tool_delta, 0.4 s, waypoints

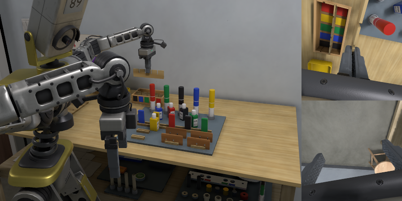R -86 397 629, 0 100 0, 6 0 100, 110. L -31 499 1604, 0 100 -2, -37 -1 -93, 3. Base. Camera 1524, -1 38 92, 100 4 0

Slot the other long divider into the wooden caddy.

L482419551501500500497 B500500500
